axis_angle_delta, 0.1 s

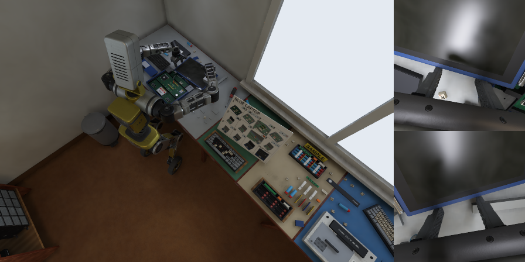R 568 -210 36, 11 -2 -99, 99 -13 11, 60. L 611 127 39, 12 1 -99, -98 13 -11, 60. Base. Camera -297 -665 1268, 34 24 -91, 54 -84 -2

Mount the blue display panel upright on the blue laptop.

right position: 0.0 2.0 -0.5; rotation: 0.85 -0.23 0.47 3.1
left position: -0.5 -2.2 -0.7; rotation: -0.88 -0.01 -0.48 3.2; gripper: 6.0
base: 0.0 0.0 0.0
